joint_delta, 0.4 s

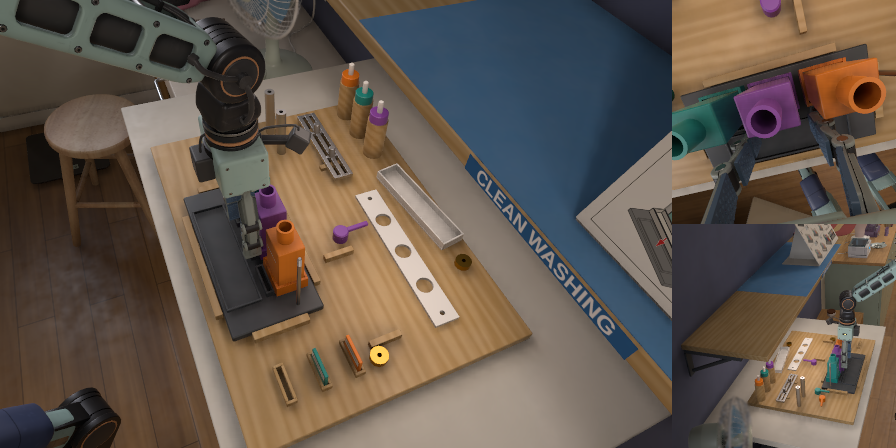R joints -9 21 -12 105 5 54 14, 497 -8 90, 1 0 -100, -33 -94 0, 66. Torso joints 307. Base. Camera 250 -398 671, 48 41 -78, 72 -69 8

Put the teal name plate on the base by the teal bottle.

R564435474557493510412500 B500500500
